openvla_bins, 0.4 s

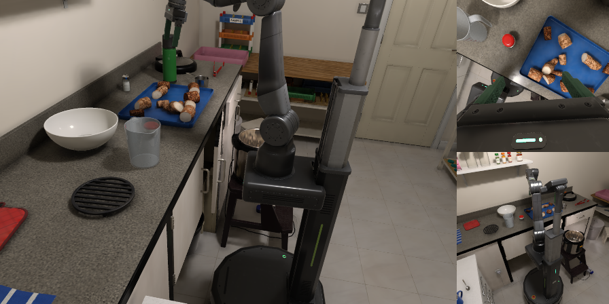R -226 -440 1331, -23 88 41, -41 -48 78, 110. Base. Camera 1640, 6 -86 -50

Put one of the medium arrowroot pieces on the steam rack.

159 68 167 125 201 163 255 128 128 128
